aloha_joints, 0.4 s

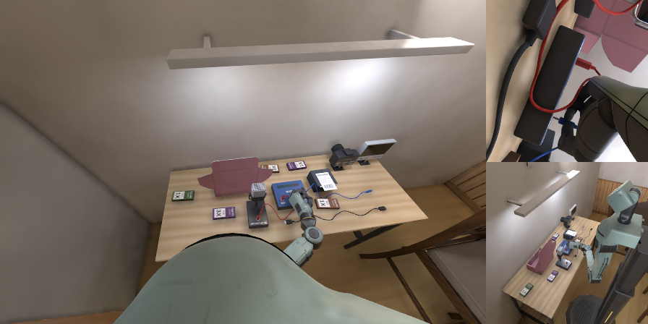R joints 65 -2 93 76 -52 -158, 463 -422 75, 59 -76 -27, 80 60 6, 0, tips 21 42 128, 25 66 131, 8 54 76, -14 52 68. Torso joints 677. Base. Camera 105 -14 852, 63 -12 -77, -19 -98 0
[1.137, -0.043, 1.624, 1.330, -0.904, -2.765, 0.00, 0.021, 0.042, 0.128, 0.025, 0.066, 0.131, 0.008, 0.054, 0.076, -0.014, 0.052, 0.068, 0.677, 0.000, 0.000, 0.000]

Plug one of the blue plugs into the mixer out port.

[1.138, -0.047, 1.631, 1.326, -0.907, -2.761, 0.00, 0.023, 0.053, 0.124, 0.027, 0.054, 0.125, 0.008, 0.054, 0.076, -0.014, 0.052, 0.068, 0.676, 0.000, 0.000, 0.000]
